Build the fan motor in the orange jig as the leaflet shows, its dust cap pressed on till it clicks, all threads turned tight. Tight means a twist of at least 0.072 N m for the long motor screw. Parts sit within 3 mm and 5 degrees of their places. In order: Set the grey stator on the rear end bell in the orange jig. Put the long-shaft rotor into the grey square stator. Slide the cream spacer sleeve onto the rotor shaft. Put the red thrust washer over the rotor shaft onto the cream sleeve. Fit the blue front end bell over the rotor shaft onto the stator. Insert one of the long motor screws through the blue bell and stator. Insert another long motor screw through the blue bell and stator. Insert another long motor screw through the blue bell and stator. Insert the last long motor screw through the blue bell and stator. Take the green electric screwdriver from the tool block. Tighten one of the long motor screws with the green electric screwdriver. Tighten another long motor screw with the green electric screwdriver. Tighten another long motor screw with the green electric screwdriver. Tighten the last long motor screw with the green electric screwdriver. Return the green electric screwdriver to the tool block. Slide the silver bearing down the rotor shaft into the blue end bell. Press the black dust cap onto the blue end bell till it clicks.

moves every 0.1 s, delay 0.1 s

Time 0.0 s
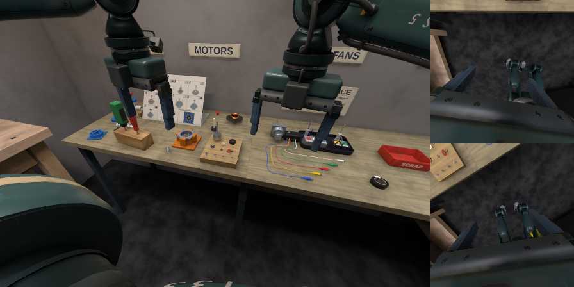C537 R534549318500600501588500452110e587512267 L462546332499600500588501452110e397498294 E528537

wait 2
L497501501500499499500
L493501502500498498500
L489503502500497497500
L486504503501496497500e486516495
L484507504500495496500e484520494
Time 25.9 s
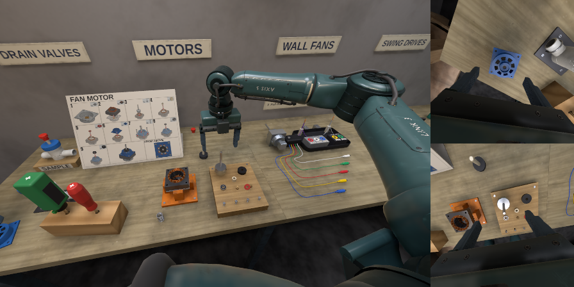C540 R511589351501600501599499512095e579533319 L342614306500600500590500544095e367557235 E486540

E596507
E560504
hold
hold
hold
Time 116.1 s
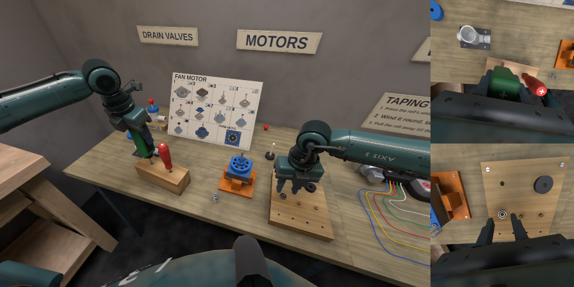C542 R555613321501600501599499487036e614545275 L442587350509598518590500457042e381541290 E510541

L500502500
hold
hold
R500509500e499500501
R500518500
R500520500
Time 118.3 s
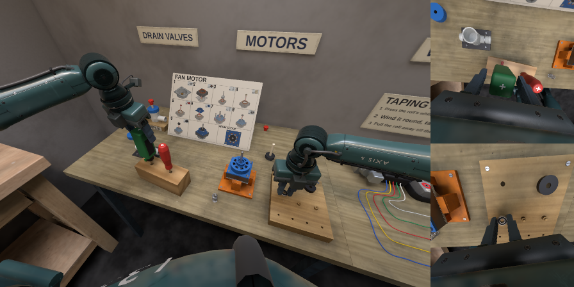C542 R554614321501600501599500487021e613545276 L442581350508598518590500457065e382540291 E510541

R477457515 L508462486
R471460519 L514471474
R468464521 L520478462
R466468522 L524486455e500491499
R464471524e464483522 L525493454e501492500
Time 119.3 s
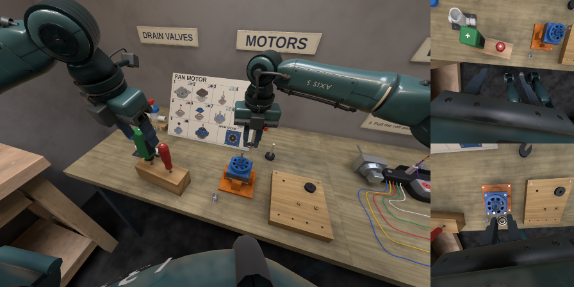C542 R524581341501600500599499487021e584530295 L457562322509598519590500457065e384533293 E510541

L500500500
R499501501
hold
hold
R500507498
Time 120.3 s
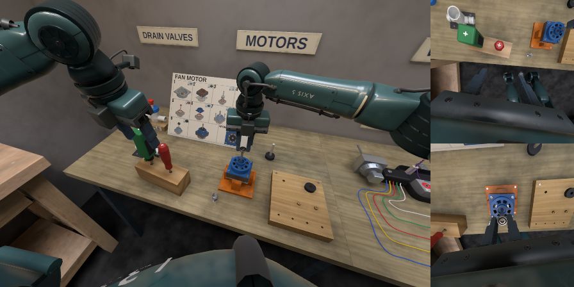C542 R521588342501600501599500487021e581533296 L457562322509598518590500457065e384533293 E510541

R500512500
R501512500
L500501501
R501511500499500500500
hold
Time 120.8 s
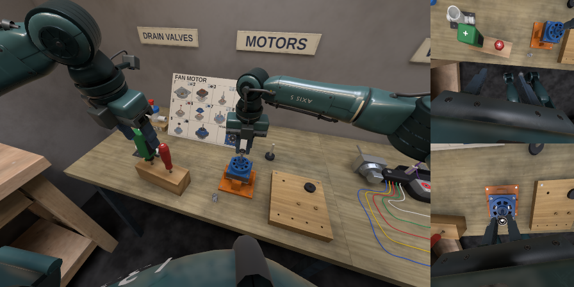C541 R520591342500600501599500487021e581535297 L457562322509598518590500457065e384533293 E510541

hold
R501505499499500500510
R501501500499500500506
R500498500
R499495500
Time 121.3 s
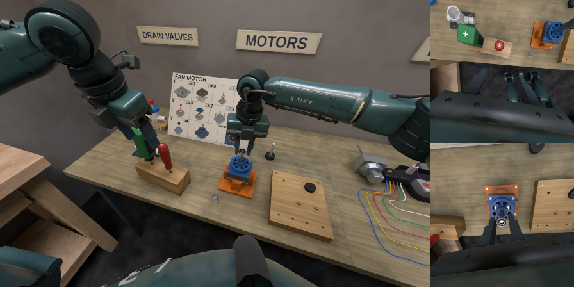C542 R521591342500600500599500487027e581535296 L457562322509598518590500457065e384533293 E510541

R500493500
R500491500
R500493500
hold
R500499500
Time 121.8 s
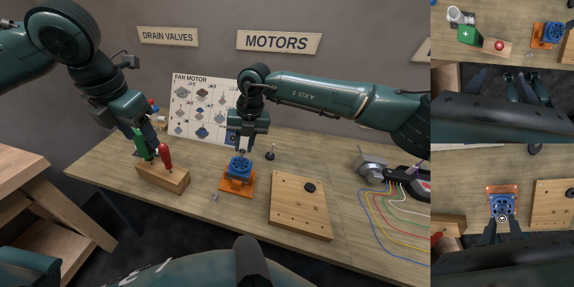C542 R521588342500600500599500487027e581534296 L457562322509598518590500457065e384533293 E510541

hold
R500500500500500500486
hold
hold
R500500500
R500501500
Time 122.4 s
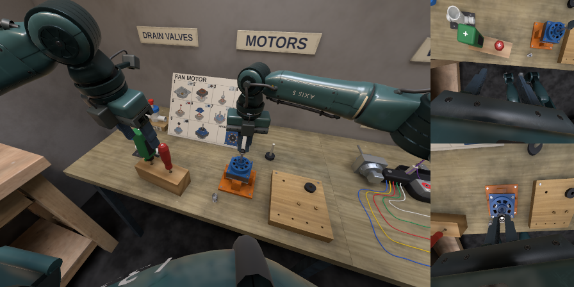C542 R521588342500600500599500487013e581534296 L457562322509598518590500457065e384533293 E510541

R500507500
R500514500
R500517500
R501523500
R501529500
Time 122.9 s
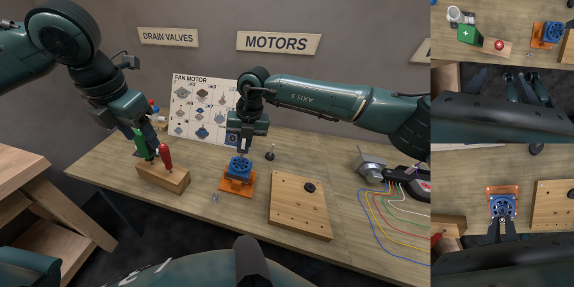C541 R520590343500600502599501487013e581535297 L457562322509598518590500457065e384533294 E510541

R501532499
R501532499
R501532500
R501531500
R501529499
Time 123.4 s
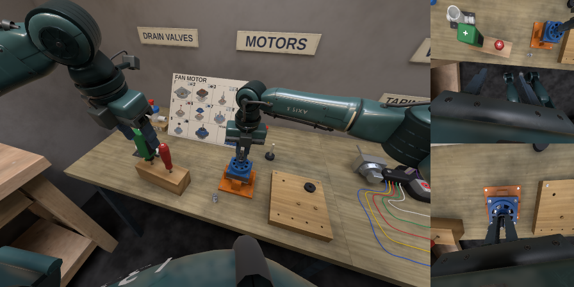C541 R520599343500600501599501487013e581539297 L457562322509598518590500457065e384533293 E510541

R501524499
R501522499
hold
hold
R501504500499500500540
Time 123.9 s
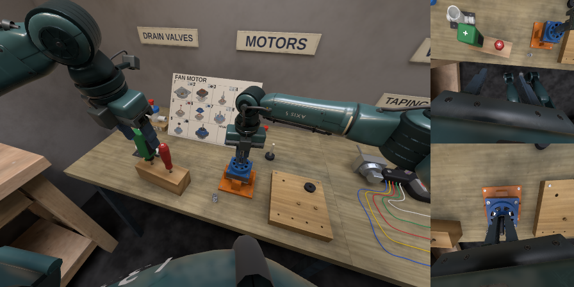C541 R521601343500600501599500487013e581541297 L457562322509598518590500457065e384533293 E510541

R500490499
R500473500
R501459499
R506462498
R513472497
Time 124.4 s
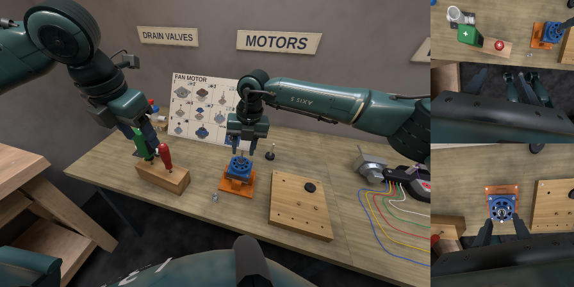C541 R521588342500600501599500487052e582534296 L457562322509598518590500457065e384533293 E510541

R527484494
R539494491
R548503489
R550510489e539501477
R550515489e537503475
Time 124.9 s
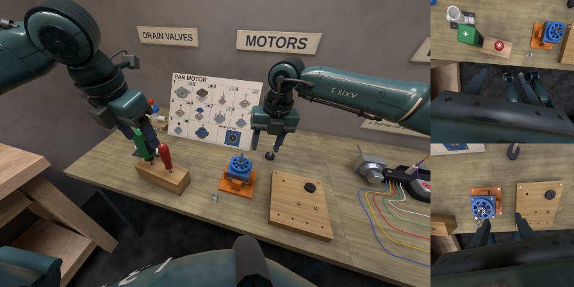C542 R539585338500600501599500487053e595533290 L457562322509598518590500457065e384533293 E510541

R549517489e535509474
R549521489e532511473
R548524489
R546527490
R543528491
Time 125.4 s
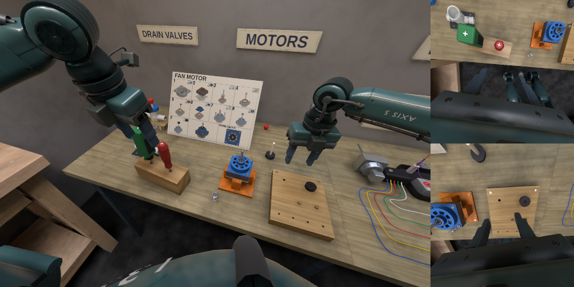C542 R565594332500600501599500487053e613535276 L457561322509598518590500457065e384532293 E510541

R537532492
R529532494
R519529496
R510522498
R503512499
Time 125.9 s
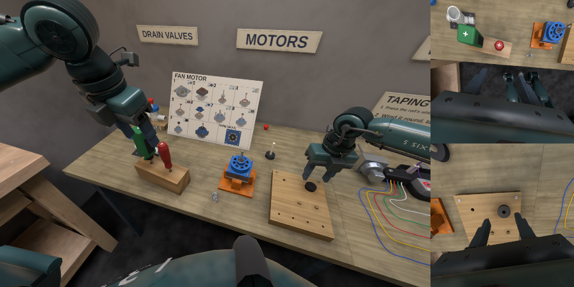C542 R580610329500600500599500487053e621542266 L457561322509598518590500457065e384532293 E510541

R501504500
hold
hold
R500510500
R501519500
R501521500
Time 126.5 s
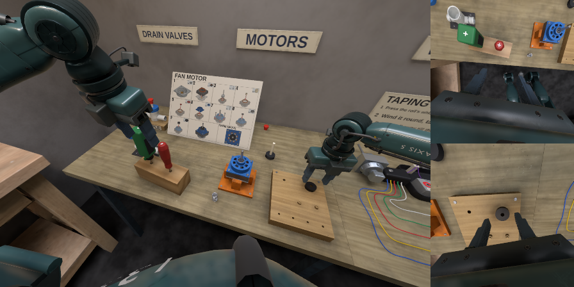C541 R581614328500600500599500487053e621545266 L457561322509598518590500457065e384532293 E510541

R500516500
R499509500
hold
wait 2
R500500500500500500473
hold
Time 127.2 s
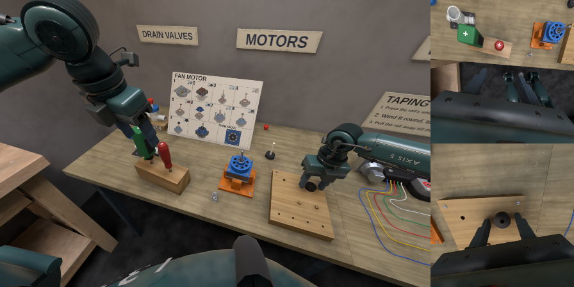C542 R581620328500600500599500487053e620547266 L457561322509598518590500457065e384532293 E510541

hold
hold
hold
hold
R500493500
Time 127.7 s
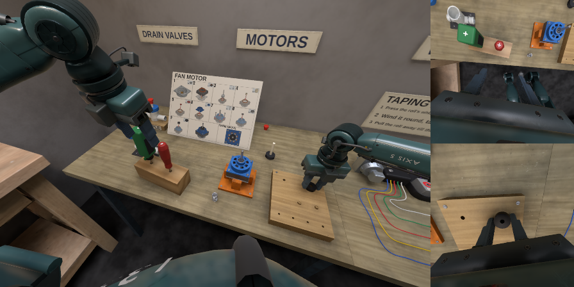C542 R581620328500600500599500487034e620547266 L457561322509598518590500457065e384532293 E510541

R499479500
R493465502
R483456504
R473453507
R465456509
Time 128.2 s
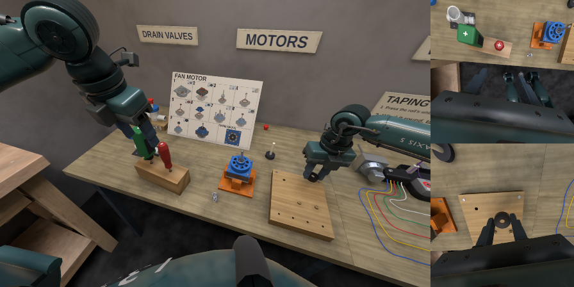C541 R576604330500600501599500487034e620542267 L457561322509598518590500457065e384532293 E510541

R459461510
R456466511e474482528
R453470512e470481528
R451474513e467486528
R449477514501500500500e463489528
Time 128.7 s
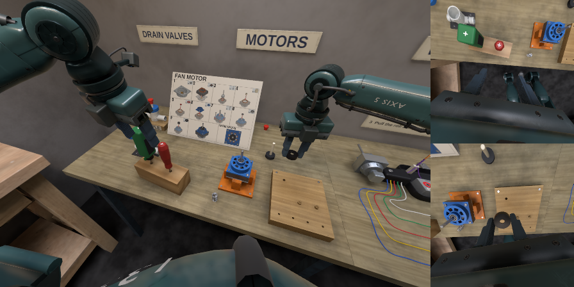C541 R554585335500600500599500487034e608533280 L457561322509598518590500457065e384532293 E510541

R448480514e460488526
R448485513
R450490513500500500500
R459497511
R470505508
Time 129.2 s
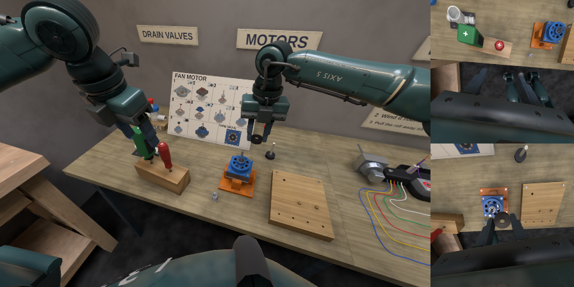C542 R527577342501600500599499487034e587528293 L457561322509598518590500457065e384532293 E510541

R483508505
hold
hold
hold
R500500500
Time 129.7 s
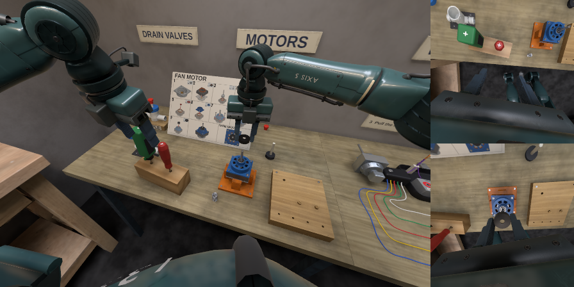C542 R521579344500600501599500487034e580529296 L457561322509598518590500457065e384532293 E510541

R500506498
R499517495
R500523494
R500522495
R500518498
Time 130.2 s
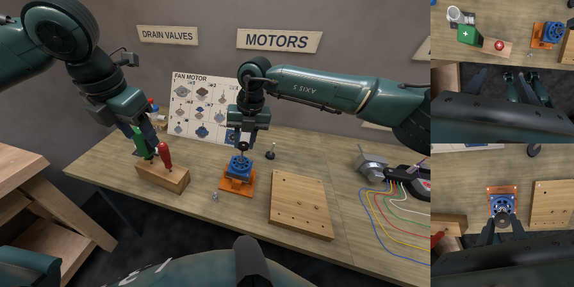C542 R521586342500600501599500487034e581532296 L457561322509598518590500457065e384532293 E510541

R499514499
R500508500
R500503500
hold
hold
R500508500
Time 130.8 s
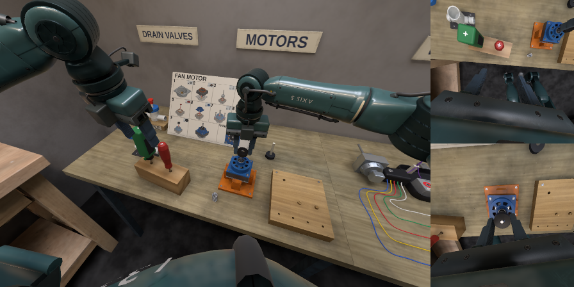C542 R521591342500600501599500487034e581535297 L457561322509598518590500457065e384532293 E510541

R500517500
R500523500
R500523500
R500522500
R500518500
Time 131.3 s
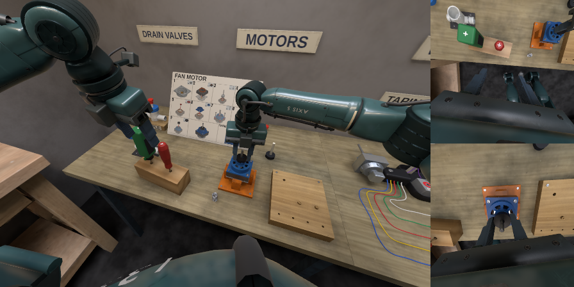C542 R521599342500600501599500487034e581539297 L457561322509598518590500457065e384532293 E510541

R500512500
hold
hold
hold
R501506500
R501503500
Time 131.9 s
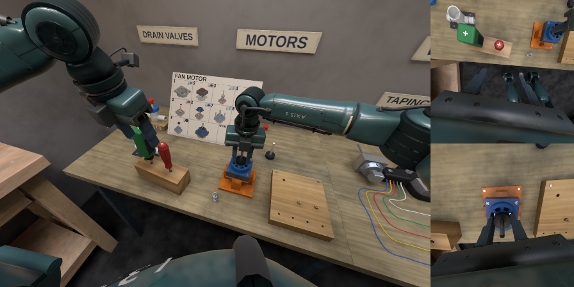C541 R520602342500600502599500487034e581540297 L457561322509598518590500457065e384532294 E510541

R501500500
R500498500
hold
hold
R500498500500500500518
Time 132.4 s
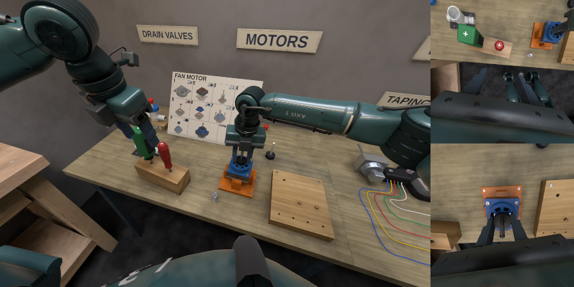C542 R520601342500600501599500487034e581540297 L457561322509598518590500457065e384532293 E510541

hold
hold
hold
R500498500
R500488499
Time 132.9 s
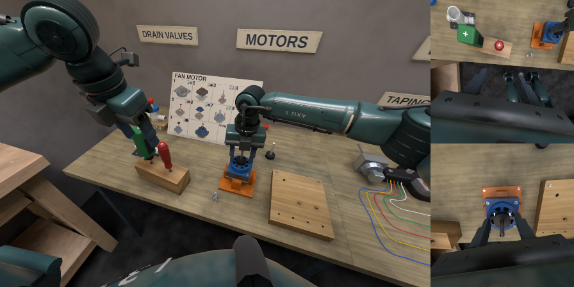C542 R521601342500600501599500487052e581540297 L457561322509598518590500457065e384532293 E510541

R500476499
R500466500
R502462499
R507464493
R515470486
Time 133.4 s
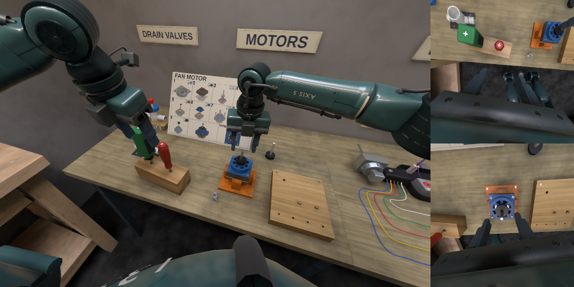C542 R521586341500600501599500487052e582533296 L457561322509598518590500457065e384532293 E510541

R525476478
R533481472
R538488468
R539493467e540495473
R536499469
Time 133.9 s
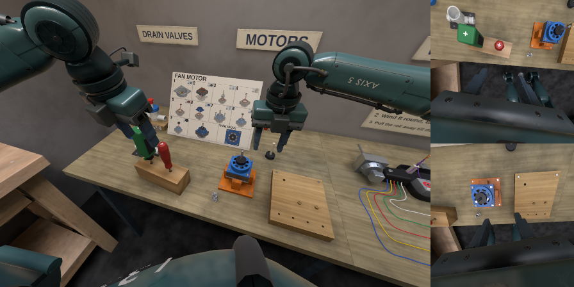C542 R538575327500600502599500487052e601527285 L457561322509598518590500457065e384532293 E510541

R532502472
R524507479
R516510487
R508508494
hold
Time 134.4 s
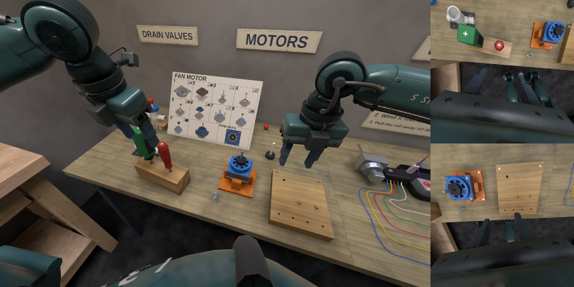C541 R549578317500600501599500487052e612529276 L457561322509598518590500457065e384532293 E510541

hold
hold
hold
hold
hold
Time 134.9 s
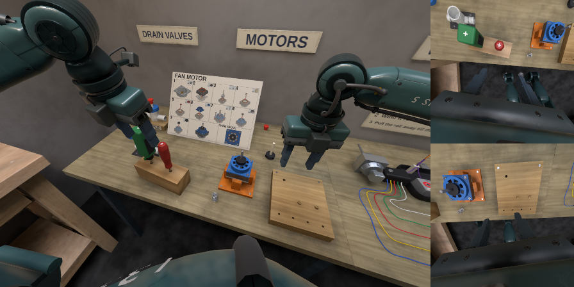C542 R549578317500600501599500487052e613529275 L457561322509598518590500457065e384532293 E510541

hold
hold
hold
hold
hold
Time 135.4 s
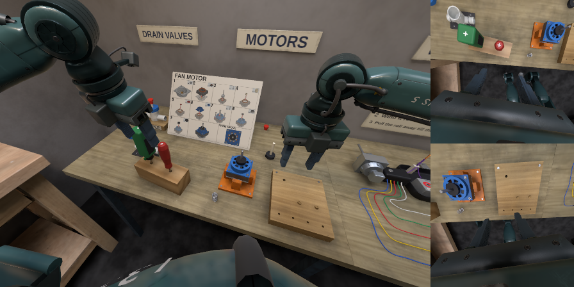C542 R549578317500600501599500487052e612529275 L457561322509598518590500457065e384532293 E510541

done
